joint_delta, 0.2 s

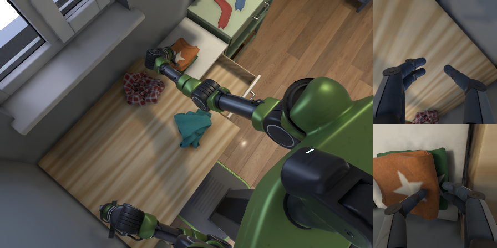R joints 6 40 38 -56 -77 -84, 676 -411 773, 1 -25 -97, -2 97 -25, 30, tips 0 -24 146, 12 23 146, -12 24 146. L joints 14 -23 143 -11 -74 -162, 372 309 911, 14 1 -99, 84 53 12, 35, tips 0 26 145, 12 -26 147, -12 -26 147. Torso joints 604. Base. Camera 210 106 1918, 15 -24 -96, -79 -61 3

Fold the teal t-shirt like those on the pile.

R504491541541485461501t500499499i500501500m500500500 L500500500500500500501t500501500i500499500m500499500 B500500500
